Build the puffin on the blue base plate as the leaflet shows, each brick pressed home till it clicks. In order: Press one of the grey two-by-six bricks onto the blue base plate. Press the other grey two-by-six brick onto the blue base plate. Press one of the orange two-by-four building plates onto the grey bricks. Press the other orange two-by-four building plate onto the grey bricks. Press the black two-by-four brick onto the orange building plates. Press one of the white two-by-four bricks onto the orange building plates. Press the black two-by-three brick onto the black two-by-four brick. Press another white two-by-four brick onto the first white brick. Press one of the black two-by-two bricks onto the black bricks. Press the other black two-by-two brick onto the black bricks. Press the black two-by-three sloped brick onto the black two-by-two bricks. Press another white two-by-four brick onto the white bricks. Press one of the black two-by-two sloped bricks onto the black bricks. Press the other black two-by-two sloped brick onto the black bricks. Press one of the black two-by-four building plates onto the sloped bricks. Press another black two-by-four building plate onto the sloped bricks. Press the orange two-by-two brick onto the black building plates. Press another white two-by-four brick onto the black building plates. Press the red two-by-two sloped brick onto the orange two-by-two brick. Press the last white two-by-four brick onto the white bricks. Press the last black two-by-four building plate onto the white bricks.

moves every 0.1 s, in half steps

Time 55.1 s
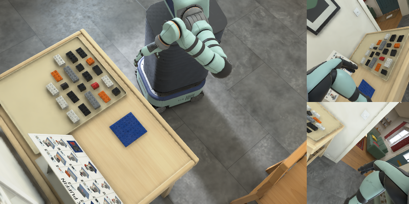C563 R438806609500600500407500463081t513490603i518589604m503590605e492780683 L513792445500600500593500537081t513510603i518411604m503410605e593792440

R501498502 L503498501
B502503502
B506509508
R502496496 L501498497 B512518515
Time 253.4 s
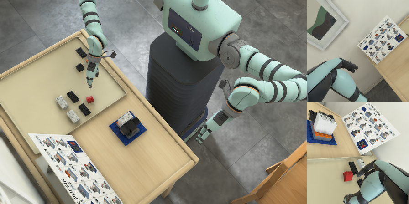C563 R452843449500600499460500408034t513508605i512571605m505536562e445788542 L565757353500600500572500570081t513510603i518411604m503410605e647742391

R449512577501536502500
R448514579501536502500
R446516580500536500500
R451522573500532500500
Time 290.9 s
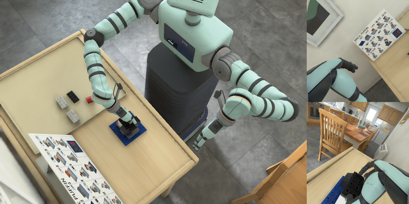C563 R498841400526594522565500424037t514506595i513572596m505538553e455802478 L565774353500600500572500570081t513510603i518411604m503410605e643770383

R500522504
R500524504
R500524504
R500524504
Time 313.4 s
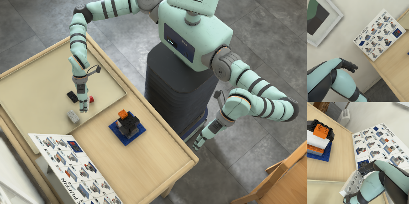C563 R449835414499600500499500400059t513507605i517579607m503578605e440799510 L565774353500600500572500570081t513510603i518411604m503410605e643770383

R561472481499536498500
R561472481499536498500
R560476479499538498500
R563478480499538498500
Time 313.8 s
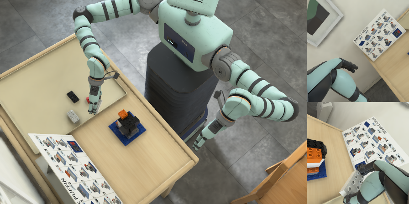C563 R462830409500600500471500404059t513507605i517579607m503578605e442794501 L565775353500600500572500570081t513510603i518411604m503410605e643770383

R567480480500536500500
R569484478500536500500
R571486477500538500500
R574488475500538500500
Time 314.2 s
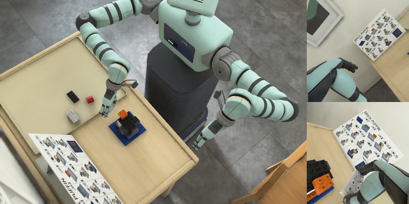C563 R477827404500600500445499417059t513507605i517579607m503578605e448787486 L565775353500600500572500570081t513510603i518411604m503410605e643770383

R579492475500536500500t499515499m501490500
R572500476500532500500
R561508481499526498500
R539514490499514498500
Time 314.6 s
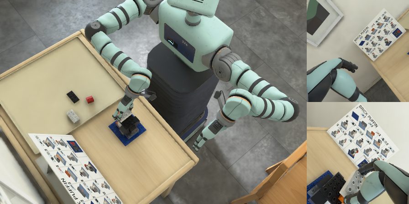C563 R493828398500600500426500433059t512507605i518579607m504578606e460781470 L565775353500600500572500570081t513510603i518411604m503410605e643770383

R518518498
R504512502498502501500
hold
hold
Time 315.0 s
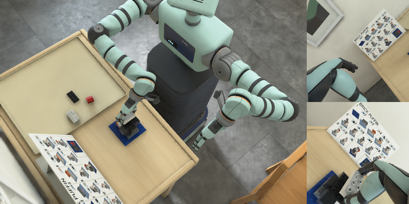C563 R495831397499600499424499435059t512507605i518579607m504578606e462782468 L565774353500600500572500570081t513510603i518411604m503410605e643769383

R502496503
R502498503
R499508503502498499500
R499520503
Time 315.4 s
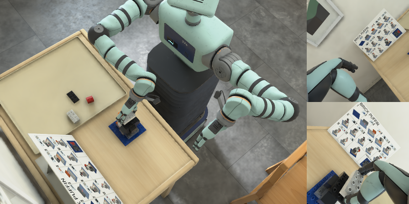C563 R495832397499600500425500434059t512507605i518579607m504578606e462782468 L565775353500600500572500570081t513510603i518411604m503410605e643770383

R500522504
R500518504500500500500
hold
R499500503
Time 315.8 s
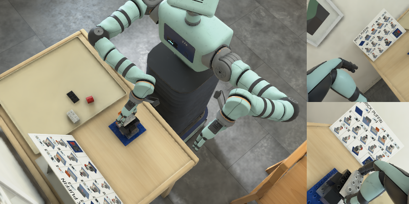C563 R495836397500600501425500434059t512507605i518579607m504578606e462785468 L565775353500600500572500570081t513510603i518411604m503410605e643770383

hold
hold
R499498506
R499500506501500502500t501515498
R498502504
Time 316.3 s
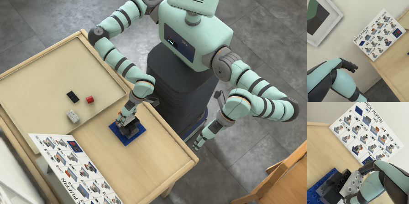C563 R495836398499600501425500434059t512507605i518579607m504578606e462785468 L565775353500600500572500570081t513510603i518411604m503410605e643770383

R499502503
hold
hold
R499504503t501519498i499493501m501488499
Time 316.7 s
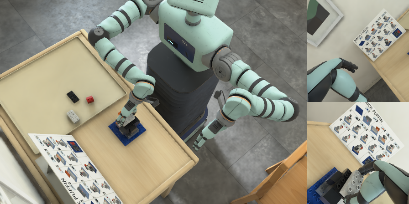C563 R495837398499600501425500434059t512507604i518579607m504578606e462785468 L565775353500600500572500570081t513510603i518411604m503410605e643770383

R499510503t502530494i499485501m501484498
R500516504t502533493i499483501m500483498
R499520503t503534492i499482500m500482497
R499522503t503535492i500481500m500484498
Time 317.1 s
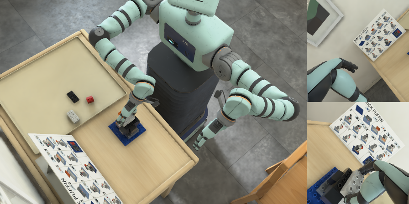C563 R495838398498600500425499434058t512508604i517578607m504578605e462787468 L565774353500600500572500570081t513510603i518411604m503410605e643770383

R499522503
hold
hold
R499512503
R499504503
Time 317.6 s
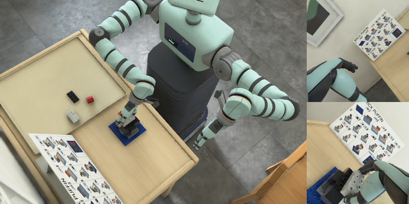C563 R495838398498600500425499434058t512508604i517578607m504578605e462787468 L565775353500600500572500570081t513510603i518411604m503410605e643769383

R499500503
R499496503
R500496504
hold
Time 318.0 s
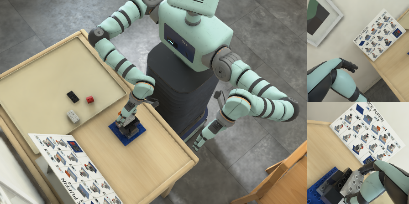C563 R495838398499600501425500434058t513508604i517578607m504578605e462786468 L565775353500600500572500570081t513510603i518411604m503410605e643770383

hold
R499496503t501518498i500491501m500492500
R499494503t499500500i500499500m500499500
Rt500499500i500501500m500501500
R501494502t500499500i500502500m500502500
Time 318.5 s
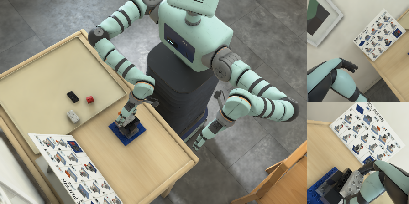C563 R495838398499600501425500434062t512505604i518579607m504579605e462786468 L565774353500600500572500570081t513510603i518411604m503410605e643770383

R502492503t500499500i500502500m500502500
R500492504t500499500i500502500m500503500
R499484503t500490499i500505499m500508500
R499474503t500489499i500506498m500506500
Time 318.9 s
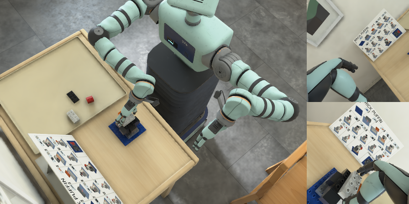C563 R495835398499600501425500434072t512499604i518584606m504585605e462785468 L565774353500600500572500570081t513510603i518411604m503410605e643770383

R500468504t500492500i500505498m500503500
R502466503i500504499m500498500
R501470502
R499478503t500501500i500503499
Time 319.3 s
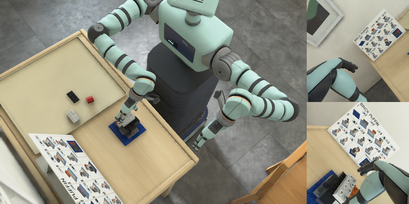C563 R495829398499600501425500434079t512494604i518587605m504584605e462780468 L565774353500600500572500570081t513510603i518411604m503410605e643770383

Ri500501500
Ri500498500
Ri500497500
hold
